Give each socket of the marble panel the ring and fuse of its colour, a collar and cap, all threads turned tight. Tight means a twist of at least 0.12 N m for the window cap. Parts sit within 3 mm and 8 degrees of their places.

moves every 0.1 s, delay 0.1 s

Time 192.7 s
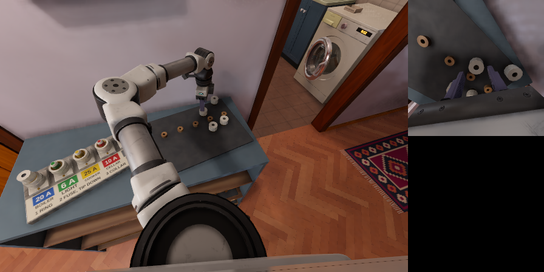C554 R501638398500600500518500598052e451566324

R500501500
R500505501
R499510501
R499514501
R500515500
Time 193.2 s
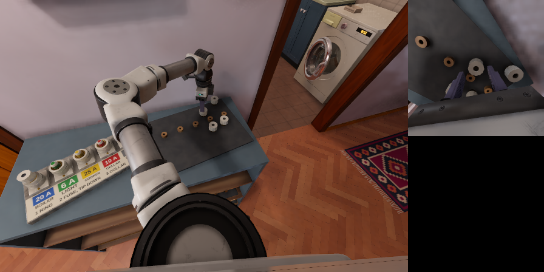C554 R501640398500600500519500598052e451567325

R501514500
R500514500e499511500
R500513500
R499511500
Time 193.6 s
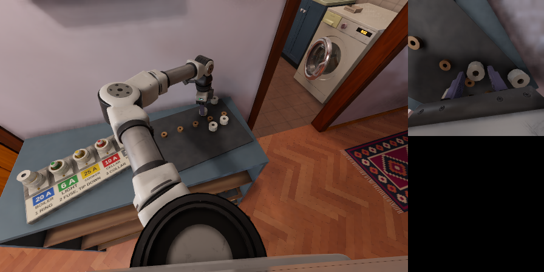C554 R501646398500600500519500598052e451571325

hold
R500502500
hold
hold
R500500500501500500479
